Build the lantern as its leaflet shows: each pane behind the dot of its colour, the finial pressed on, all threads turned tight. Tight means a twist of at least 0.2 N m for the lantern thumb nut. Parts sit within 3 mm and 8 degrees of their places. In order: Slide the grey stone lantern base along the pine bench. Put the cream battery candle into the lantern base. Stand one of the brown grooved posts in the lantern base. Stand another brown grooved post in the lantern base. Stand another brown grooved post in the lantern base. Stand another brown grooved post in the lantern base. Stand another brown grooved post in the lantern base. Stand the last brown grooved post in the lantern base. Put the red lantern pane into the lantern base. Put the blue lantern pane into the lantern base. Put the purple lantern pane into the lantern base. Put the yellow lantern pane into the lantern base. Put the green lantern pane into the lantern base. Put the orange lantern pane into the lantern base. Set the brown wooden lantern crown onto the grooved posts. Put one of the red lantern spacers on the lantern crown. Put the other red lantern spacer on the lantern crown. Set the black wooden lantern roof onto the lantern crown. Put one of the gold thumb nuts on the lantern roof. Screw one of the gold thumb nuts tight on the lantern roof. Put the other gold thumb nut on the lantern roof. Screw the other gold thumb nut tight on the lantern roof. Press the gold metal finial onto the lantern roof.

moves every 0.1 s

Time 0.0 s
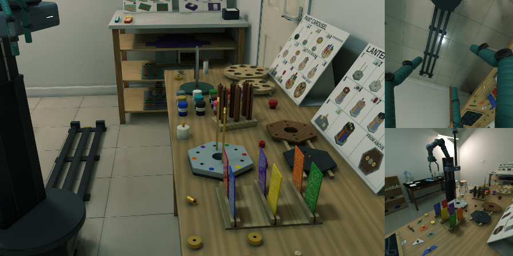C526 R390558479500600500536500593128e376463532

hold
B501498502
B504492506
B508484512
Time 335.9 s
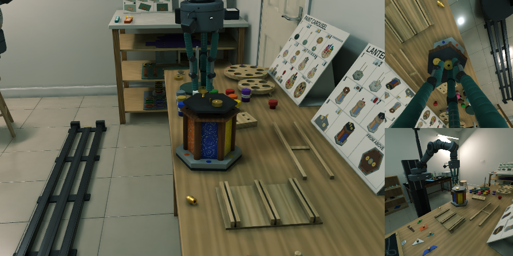C526 R506580482503600498410502456025e450497462

R502500531499475499500
R502505524500483499500
R502508517500489499500
R501510509
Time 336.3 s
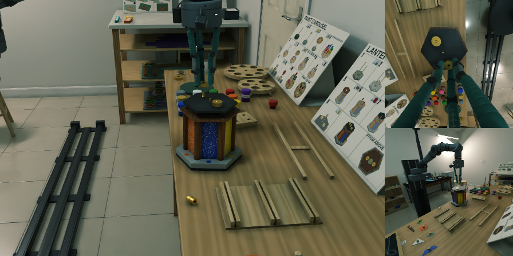C526 R507581493504600498426502432025e451503469

R501509503
R501505500501500500500
hold
hold
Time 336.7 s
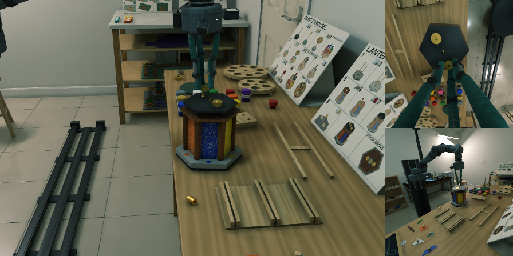C526 R507584494504600499427503431025e451504469

hold
hold
R500501500500500502500
R499501500501500503500
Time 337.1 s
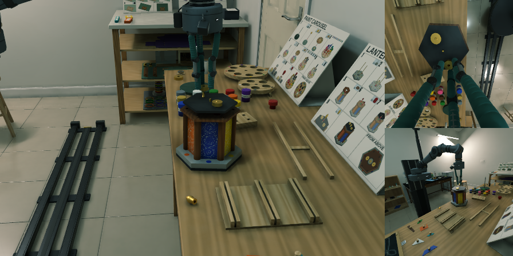C526 R507584494503600499427501431025e452505469

R500503500
R500504499
R500505500
R500505500
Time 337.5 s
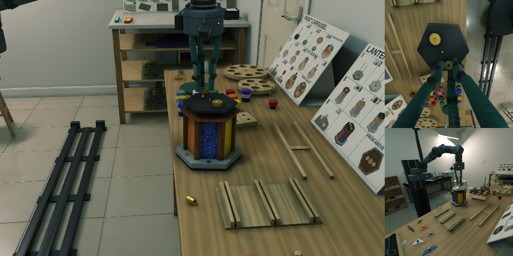C526 R507586494502600500427501432025e453506469

R500506500
R500505500
hold
R500500500
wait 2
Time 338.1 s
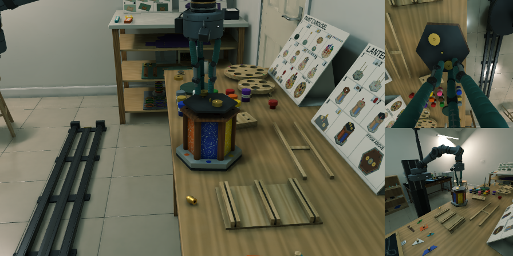C526 R507587494502600500427501431025e453507469

hold
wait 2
R500500500500523500500
R500500501501546500500
R500500500501554500500
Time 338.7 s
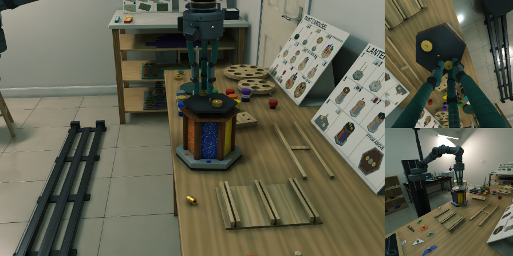C526 R507587494502600500405501469025e453507469

R500500500501554500500
R500500500501554500500
R500500500501555500500
R500500500501555500500
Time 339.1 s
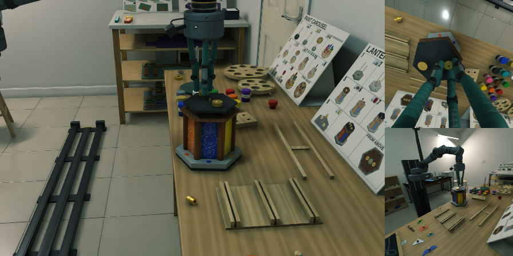C526 R507587494501600499408501540025e452508471

R500500500501555500500
R500500500501555500500
R500500500501555499500
R500500500501555499500e496503505
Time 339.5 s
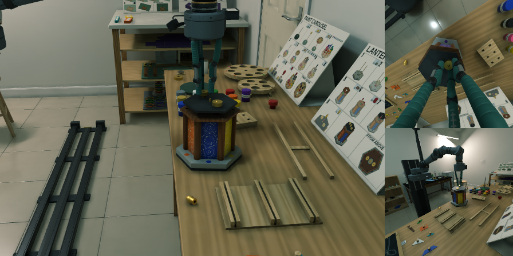C526 R507587494501600499468501595025e452509472

R499500500501554499500
R499500500501555500500
R499500500501555500500
R499500500501555500500e499510504
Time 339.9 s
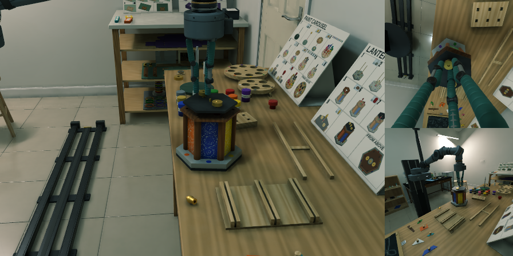C526 R507587494501600500557500582025e451512474

R499500501501555500500
R499500501501554500500
R499500501501554499500
R499500501501555499500e498512504
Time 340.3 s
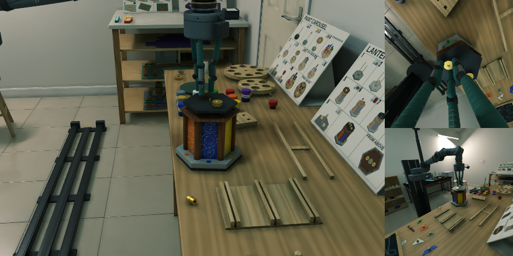C526 R507587494502600500599498514025e450516475

R500500501501555500500
R500500501501555500500
R500500501501555500500
R500500501501555500500
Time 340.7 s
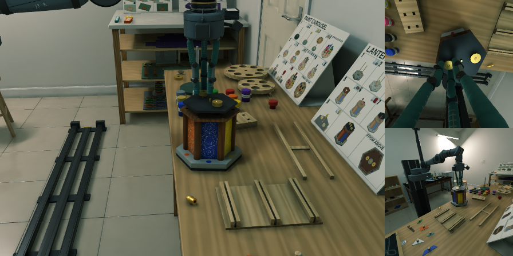C526 R507588494501600500577499436025e450521476

R500500501501554499500
R500500501501554499500e500504502
R500500501501551500500e500497499
R500500501501532500500
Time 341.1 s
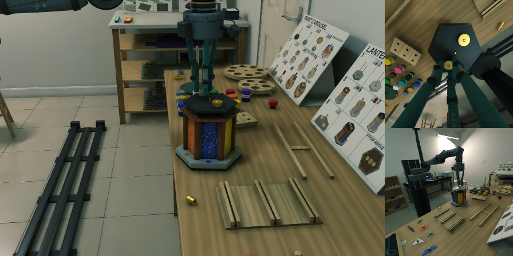C526 R507588494501600499512499401025e451523476

hold
R500500501501502500500
hold
R500500501500496500510
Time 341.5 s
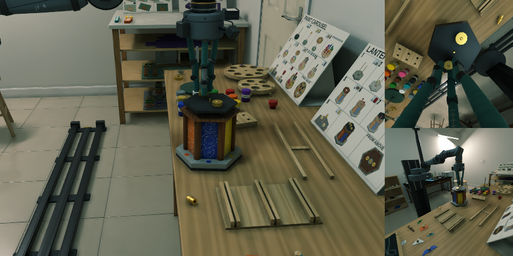C526 R507588494501600500508500400025e450523476

R500500501499476500507
R500500500499455501500
R501500499500446501500
R502500499500445501500
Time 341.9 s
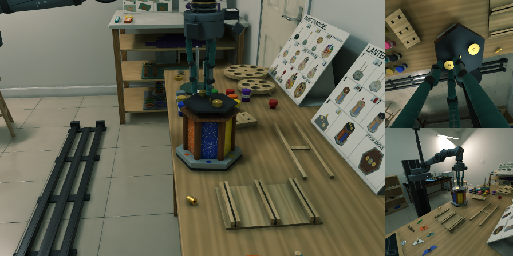C526 R507588494500600500567499426032e451519476

R501500499500445500500
R500500500500445500500
R500499501500445500500
R500500500500445500500
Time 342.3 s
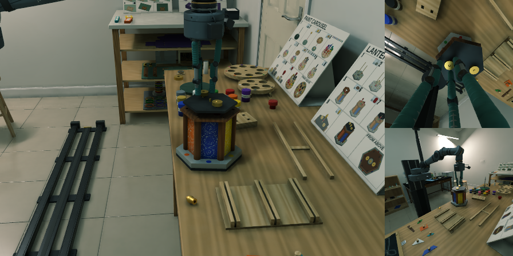C526 R507588494501600500600499501032e451514474

R501500499500445500500
R500500500500444501500
R500499501500444501500
R500500500500445500500e501495499
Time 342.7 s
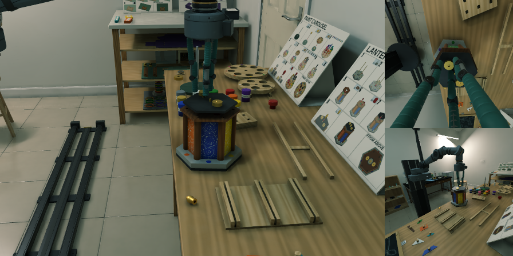C526 R507587494500600500566500575032e452511472

R500500500500445500500
R499500501500445500500
R500500499500445501500
R501500499500444501500
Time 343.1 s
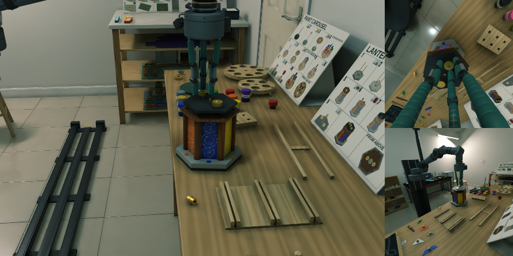C526 R507588494500600500499500600032e453509471

R501500500500444500500
R499500501500445500500
R499500500500445501500
R500500500500445501500
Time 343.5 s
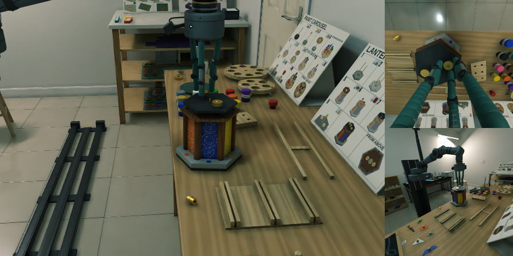C526 R507588494500600500418500558032e454510469

R501500499500445500500
R500500500500444500500
R499500500500445500500
R500500500500445500500
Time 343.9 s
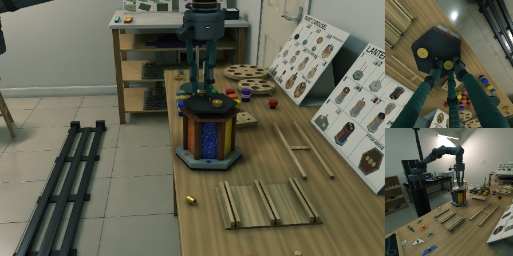C526 R507588494500600500403500478032e454510468

R500500500500445501500
R500500500500445501500
R500500500500444500500
R500500500500448500500
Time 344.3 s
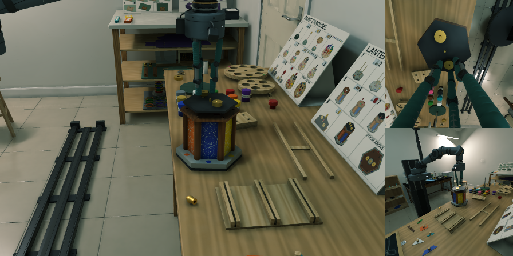C526 R507587494500600500451500413032e455511467

R500500500500468500500
R500500500500489500500
R500500500
hold
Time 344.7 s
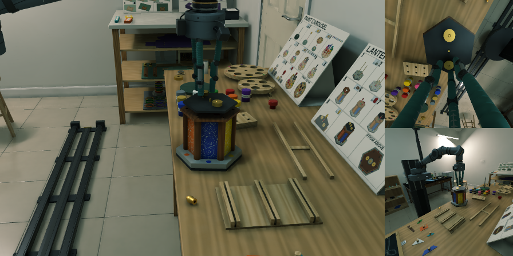C526 R507588494500600500468500405032e455511467

R500500500500504500489
R500500500500523500500
R500500500500545500500
R500500501500554500500
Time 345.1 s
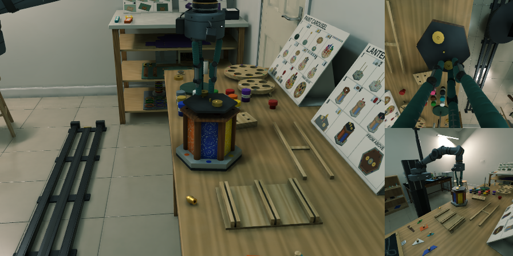C526 R507588494500600500430500428025e455511468

R500500501500556500500
R500500501500556500494
R500500501500555500500
R500500500500556500500
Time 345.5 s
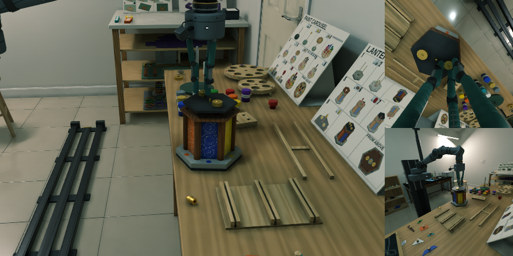C526 R507588494500600500400500504025e454510468

R500500500500556500500
R500500500500556500500
R500500500500556500500
R500500500500556500500
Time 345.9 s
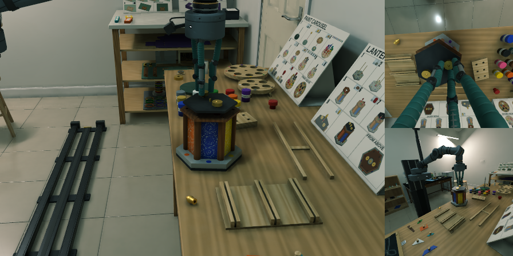C526 R507588494500600500437500578025e454510469

R500500500500556500500
R500500500500556500500
R500500500500555500500
R499500500499556500500
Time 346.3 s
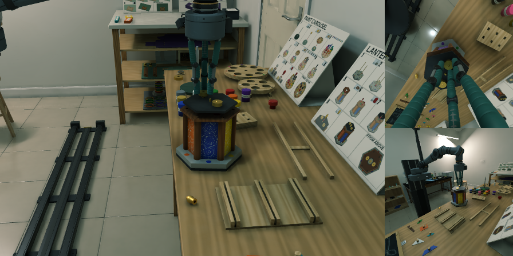C526 R507588494500600500516500599025e453510471

R499500500499556500500
R499500500500556500500
R499500500500555500500
R499500501500555500500e498509506
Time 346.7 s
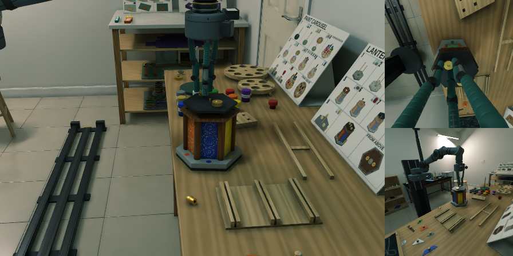C526 R507588494500600500584500554025e452511473

R499500501500556500500
R499500501500556500500
R499500501500556500500
R499500501500556500500
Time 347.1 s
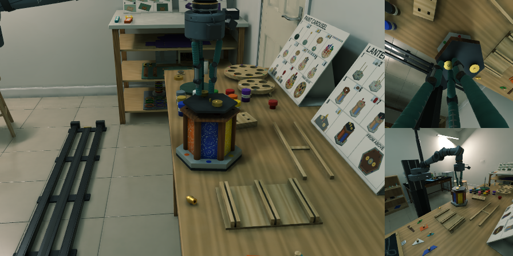C526 R507588494500600500596500472025e451515474

R499500501500556500500
R500500501500555500500e500515503
R500500501500556500500
R500500501500556500500
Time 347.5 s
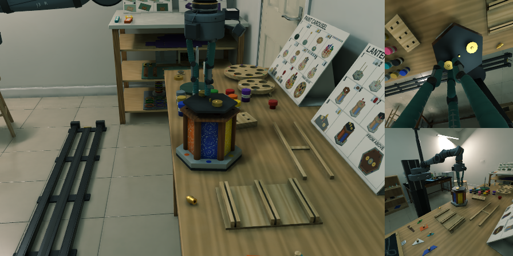C526 R507588494500600500542500409025e451521475

R500500501500552500500
R500500501500532500500
R500500501500511500500
hold
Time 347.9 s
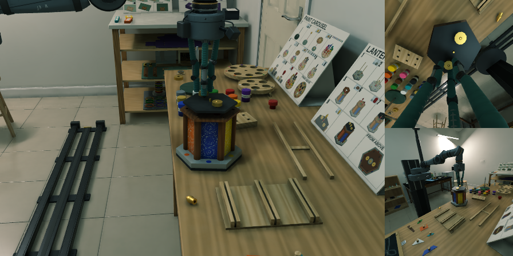C526 R507588494500600500504500400025e452523476

hold
R500500500500476500510
R500500500500453500507
R500500500500445500500
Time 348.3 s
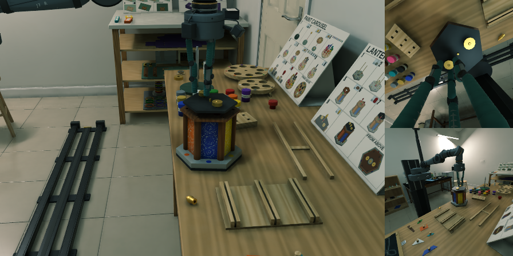C526 R507588494500600500547500412032e451521476

R501500499500445500500
R501500499500444500500e500492498
R500500500500444500500
R500500500500444500500
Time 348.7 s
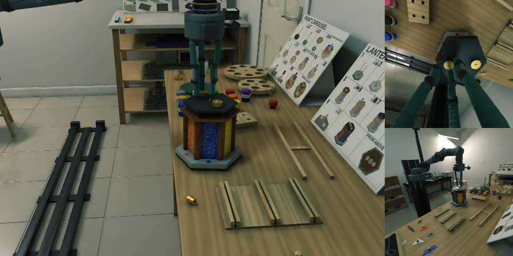C526 R507588494500600500597500477032e451517475

R500499500500444500500
R501499500501444500500
R501500500501444500500
R500500500500444500500
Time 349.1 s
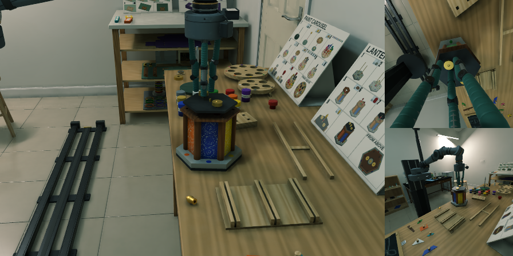C526 R507588494500600500582500558032e452512473

R499500500500445500500
R500500500500445500500
R500500500500445500500
R501500500500444500500
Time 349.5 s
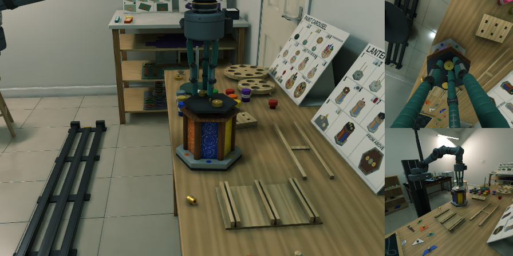C526 R507588494500600500511500599032e453509471

R500500500500444501500
R500500500500444501500
R500500500500444500500
R500500500500444500500
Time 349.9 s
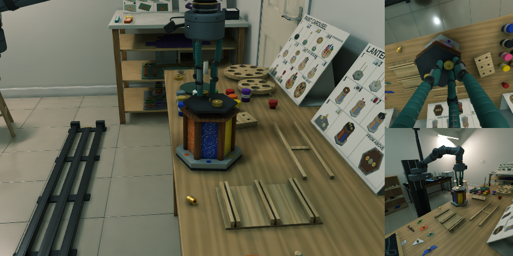C526 R507588494500600500433500574032e454509470

R499500500500444500500
R500500500500444500500
R500500500500444501500
R500500500500445501500
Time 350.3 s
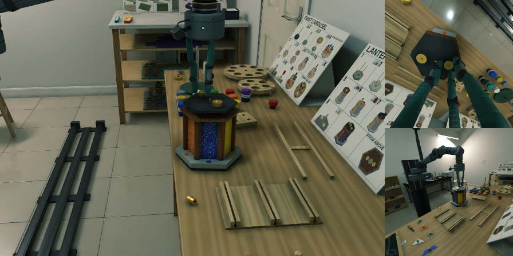C526 R507588494500600500400500499032e454510468

R500500500500444500500
R500500499500444500500
R500500500500444500500
R500500500500445500500
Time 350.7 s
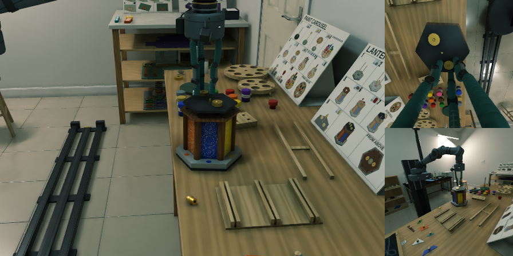C526 R507588494500600500435500424032e454510467

R500500500500448500500
R500500500500468500500
R500500500500489500500
R500500500500498500500
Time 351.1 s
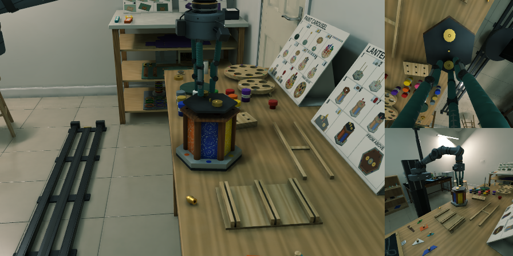C526 R507588494500600500469500405032e454510467

hold
hold
R500500500500524500489
R500500500500547500500
R500500501500555500500
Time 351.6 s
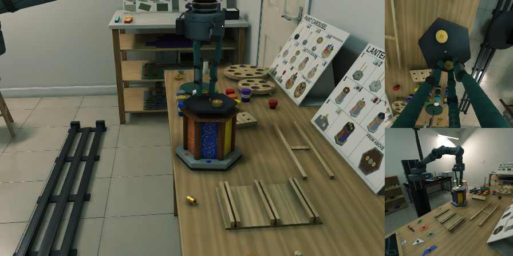C526 R507588494500600500439500421026e454510467

R500500501500556500500
R500500500500556500500
R500500500500556500493
R499500500500556500504
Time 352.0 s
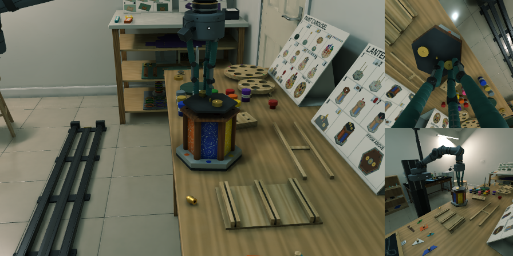C526 R507588494500600500400500494025e454510468

R499500500500556500500
R499500500500556500500
R499500500501556500500
R499500500501555500500
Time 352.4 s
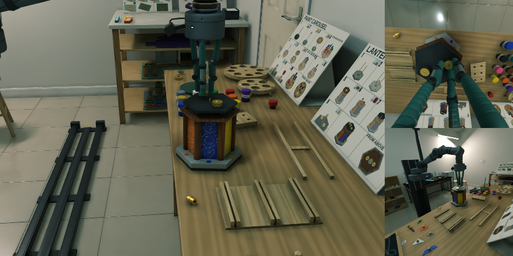C526 R507588494500600500429500570025e454509469

R499500501500556500500
R499500501500556501500
R499500501500556500500
R499500501500555500500
